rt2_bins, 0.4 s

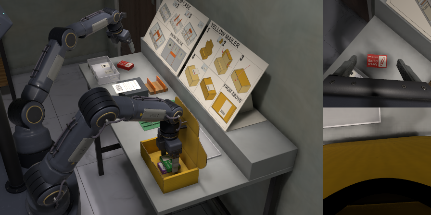R 502 -174 41, 0 0 -100, 0 -100 0, 89. L 604 611 113, 34 23 -91, 57 -82 0, 97. Base. Camera 35 -1172 1073, 33 74 -58, 92 -40 0

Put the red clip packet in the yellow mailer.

0 119 121 177 128 129 140 69 127 124 85 129 128 132 30 128 128 128
